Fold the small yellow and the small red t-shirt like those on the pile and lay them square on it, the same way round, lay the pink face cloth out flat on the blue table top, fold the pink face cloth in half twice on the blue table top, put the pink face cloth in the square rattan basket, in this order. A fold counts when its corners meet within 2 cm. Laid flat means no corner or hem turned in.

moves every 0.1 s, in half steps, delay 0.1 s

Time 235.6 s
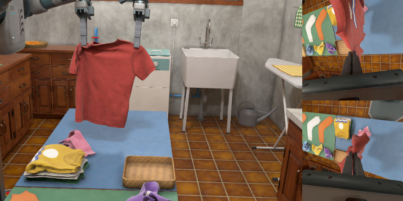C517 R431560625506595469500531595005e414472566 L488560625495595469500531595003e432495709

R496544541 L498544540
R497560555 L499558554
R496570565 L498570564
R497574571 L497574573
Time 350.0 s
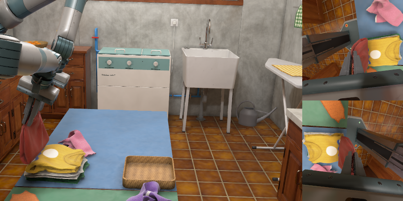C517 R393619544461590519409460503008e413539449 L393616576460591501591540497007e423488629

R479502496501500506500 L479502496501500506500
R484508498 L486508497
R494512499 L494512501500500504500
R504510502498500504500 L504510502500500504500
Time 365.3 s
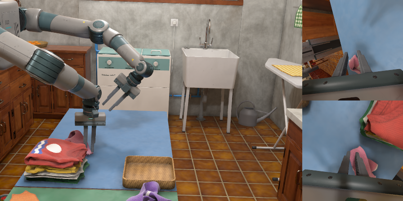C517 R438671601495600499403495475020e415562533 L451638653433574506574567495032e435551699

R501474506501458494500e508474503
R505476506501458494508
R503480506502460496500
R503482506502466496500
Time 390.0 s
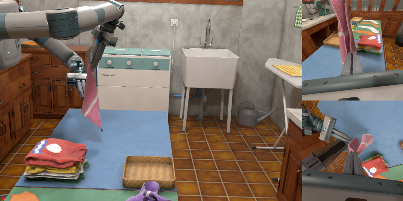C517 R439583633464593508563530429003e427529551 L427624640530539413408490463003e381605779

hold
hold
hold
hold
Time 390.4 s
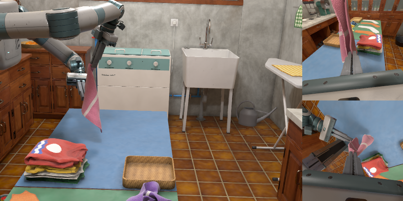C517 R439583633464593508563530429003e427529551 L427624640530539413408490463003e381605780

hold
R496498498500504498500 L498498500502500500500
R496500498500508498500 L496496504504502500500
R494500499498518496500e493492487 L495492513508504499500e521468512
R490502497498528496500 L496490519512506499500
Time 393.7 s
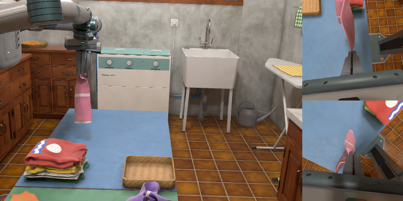C517 R424594629491598515410498457003e417517535 L422605674494593463400492495003e410550782

R481512496497550512500 L492474523523506508500
R481512496497550512500 L492474523523506508500
R484512498497544512500 L492478521521506506500
R486510499497538510500 L492480519517506504500
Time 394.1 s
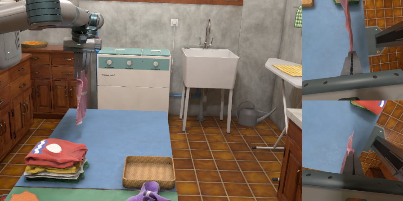C517 R422596628488598517402491483003e416518534 L421601677489596475401488498003e414544778

R488506499497528508500 L493486513513506505500
R490504499499518506500 L495490511508504503500
L497494506
R496500498
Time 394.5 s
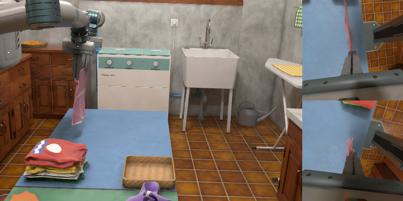C517 R420597628487597518401487498003e416518534 L420599679487597482401486499003e416541775

R498498498498502500500
hold
hold
R498498498
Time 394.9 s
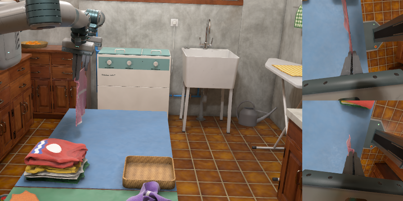C517 R420597628486597518401486499003e416519534 L420599679487597482401486499003e417541775

R498498498500500500500
hold
hold
hold
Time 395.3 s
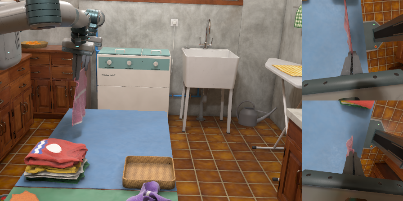C517 R420597628486597518401486500003e416519533 L420599679487597482401486499003e417541775

hold
hold
hold
hold
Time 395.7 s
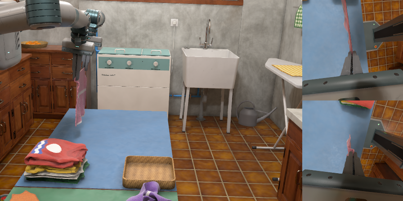C517 R420597628486597518401486500003e416519533 L420599679487597482401486499003e417541775

hold
hold
hold
hold
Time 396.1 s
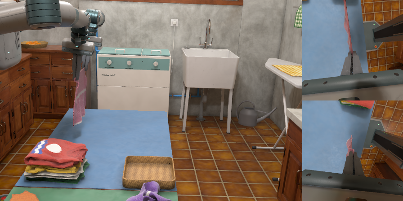C517 R420597628486597518401486500003e416519533 L420599679487598482401486499003e417541775

hold
hold
hold
hold
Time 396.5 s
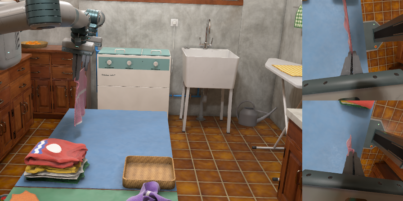C517 R420597628486597518401486500003e416519533 L420599679487598482401486499003e417541775

hold
hold
R496498498 L494500503
R492498499 L492500501 B502500500
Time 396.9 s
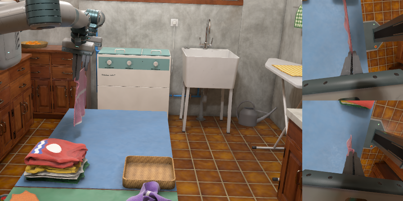C517 R420597628486597518401486500003e416519533 L420599679487598482401486499003e417541775

R486498497 L486500501 B505500500
R482498498 L482500502 B508500500
R478498498 L478500502 B510500500
R474498499e498492500 L472500501 B511500500
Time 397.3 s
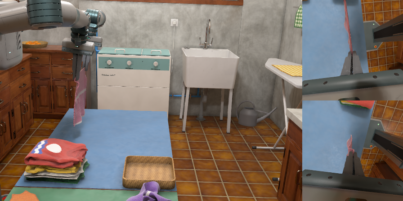C517 R420597628486597518401486500003e418519533 L420599679487598482401486500003e418541775

R466498499 L464498502 B512500499
R460498498 L458498502 B514500499
R458498498 L456498502 B515500500
R458498498 L458500502e498492502 B515500500
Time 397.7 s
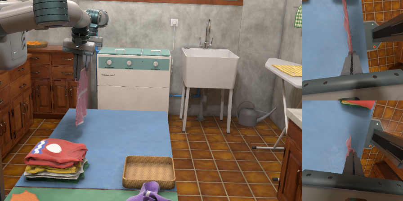C517 R421597628487597518401486500003e422517533 L421599679487598482401487500003e424541775

R458498498 L456500502e500492500 B515500500
R456496498 L454498503 B516500500
R456496498 L454498501 B515500500
R458498498 L458498502 B514500499
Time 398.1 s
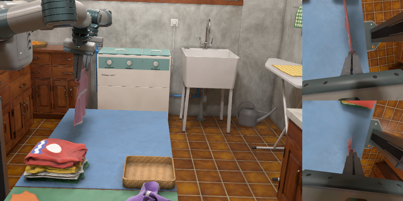C517 R422597628487597518401486500003e429517533 L422599679487598482401486500003e430540775

R460498498 L458498502 B513500499
R462498498 L462498502 B512500500
R468498499 L466498501 B510500500
R472498499 L472500501 B508500500
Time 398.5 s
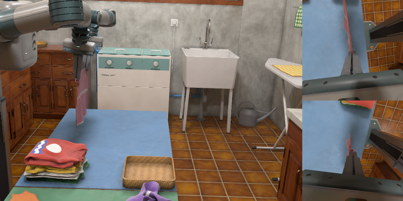C517 R421597628486597518401486500003e434516533 L421599679487598482401486500003e436539775

R478498498e500492504 L478498502 B506500500
R484498498 L484498502 B504500500
hold
R494498499
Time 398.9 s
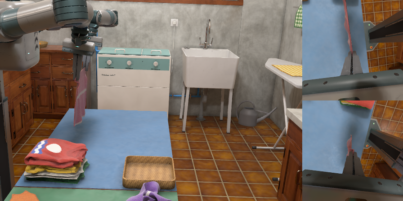C517 R421597628486597518401486500003e437515533 L421599679486597482401486500003e439539775

hold
hold
hold
R498500500500500500500 L498500500
R496506500500500502500 L496506500500500502500
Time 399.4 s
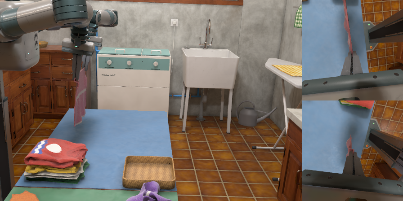C517 R420597628486597518401486500003e437515533 L420599679486597482401486500003e439539775

R492514501501500506500 L490514501501500506500
R486530503499500512500 L484530504501500512500
R480546504498500520500 L479546506500500520500
R472564505499498526500 L471564507501500526500
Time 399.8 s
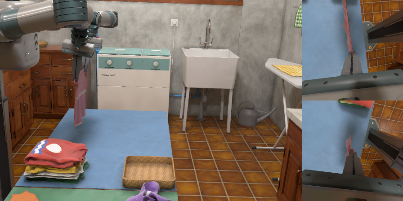C517 R419599628484597518401483500003e438517533 L420601679484597483401484500003e439541775

R466578505499498530500 L467576507499500530500
R466584503499498532500e517586508 L462584504499500532500
R472584501499500532500e515582509 L468584501499500532500e484572506
R496580500499500526500 L492580501501500526500
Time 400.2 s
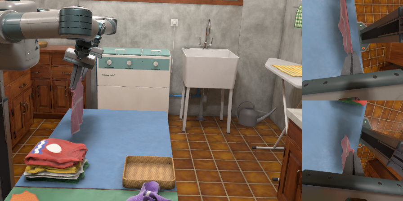C517 R415610629469594518405469500003e441529535 L415611680470594482405469500003e437552776

R524576500500500518500 L520574500500500520500
R546574499499500512500 L542574502501500514500
R560572498501500510500 L557570502501500510500
R566570497501500508500 L562570502501500508500
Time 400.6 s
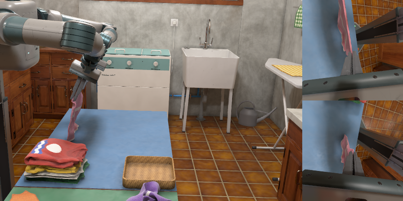C517 R417623629458589517410457500003e443539536 L417624680458589483410457500003e436561776

R568570499501500508500 L566570501501500508500
R568570499499500508500 L566572501501500508500
R566570499499500508500 L566570501501498508500
R566570499499500508500e513544533 L564570502501500506500
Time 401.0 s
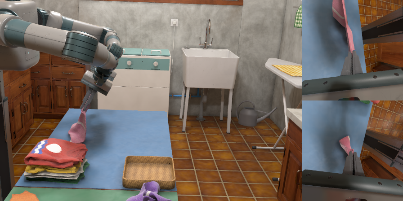C517 R427632629454587518412453500003e444548539 L426633680453587483412453500003e436567773

R568570499501500506500 L566570501501500506500
R568570499501500506500 L566570501501500506500
R568570499501500506500 L568568501501500506500
R568568499499500506500 L568566501501500506500
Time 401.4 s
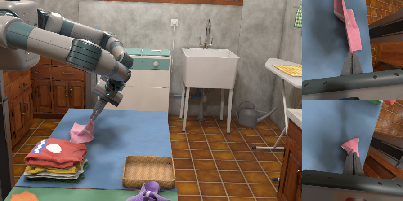C517 R439645629449584518414448500003e446555544 L438646680449584483414448500003e438572768

R568568499499500506500 L570566501501500506500
R570568499499500506500 L570566501501500506500
R570570499501500506500 L571566503501500506500
R570568499501500506500 L571566503501500506500
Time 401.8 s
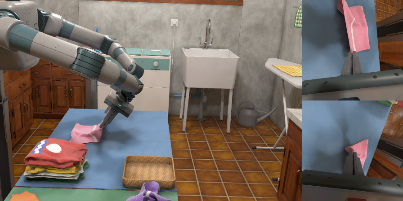C517 R450656630445582517417445500003e447564552 L449657680445582482417445500003e440578760

R568566499499500506500 L570562501501500506500
R562558498499500506500 L564554500501500506500
R552546499 L552544501
R538532498 L538532502500500502500
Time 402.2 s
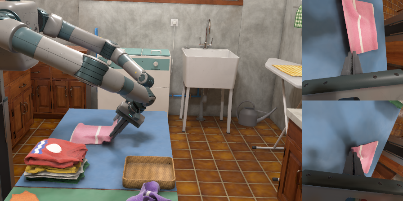C517 R461667630442579518419441500003e449573563 L460667680442579482419441500003e443583749

R526520499498500502500 L526520501
R514510499 L514512501
R506504499
hold
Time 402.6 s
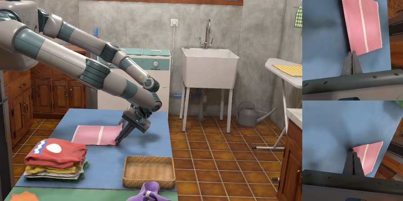C517 R467671630441579518420440500003e449577570 L466671680441579482420440500003e444585743

hold
L498498500500500502500
hold
hold
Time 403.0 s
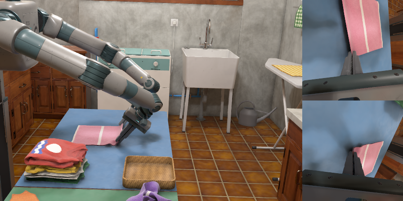C517 R467672630441579517420440500003e449577570 L466672680441579482420440500003e444585742

hold
R496496498 L496496500
R494496499500500500510 L494494501500500500510
R492494499 L492494501
R492492499 L492492501
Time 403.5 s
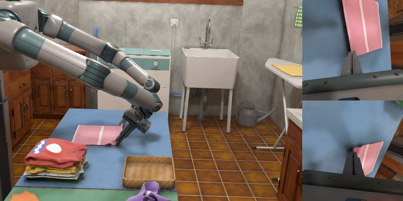C517 R467672629441579517420440500013e449577570 L466672680441578482420440500003e444585742

R492492501 L492492499
R492492501500498500505 L492492499500500500505
R496492500 L496492498
R504492500 L504492500
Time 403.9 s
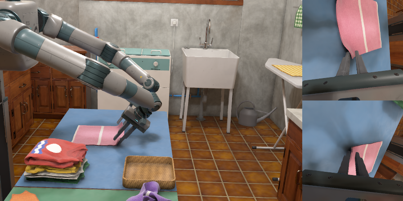C517 R466671629441579517420440500018e449576569 L465671680441578482420440500018e444585743

R516488500 L516488500
R526484501 L526484499
R534480501 L534480501
R536480498 L536480500
